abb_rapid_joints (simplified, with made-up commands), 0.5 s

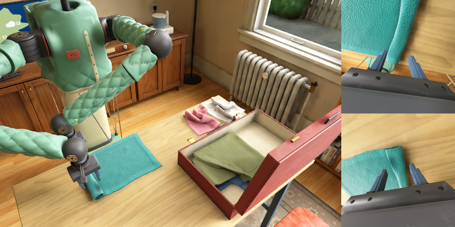R joints 90 49 -107 108 -92 71 -121, 718 -222 68, -1 8 -100, 0 -100 -8, 58. L joints 102 -1 -118 104 98 -65 99, 554 -221 68, 0 8 -100, 0 -100 -8, 58. Torso joints 647. Base. Camera 1415 -301 939, -64 44 -63, 56 83 1
T_ROB_R: MoveAbsJ [90.3,49.2,-106.8,107.8,-91.9,70.7,-121.5], v10, fine, tool0;
T_ROB_R: g_MoveTo 58.3;
T_ROB_L: MoveAbsJ [102.2,-1.0,-117.8,103.8,97.7,-64.7,99.2], v10, fine, tool0;
T_ROB_L: g_MoveTo 57.5;
Set_torso [647.0];
Set_base [0.0,0.0,0.0];

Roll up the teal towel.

T_ROB_R: MoveAbsJ [88.0,48.2,-107.4,106.8,-93.8,68.7,-120.9], v80, fine, tool0;
T_ROB_L: MoveAbsJ [100.6,-1.4,-120.0,103.4,95.6,-62.9,99.7], v80, fine, tool0;
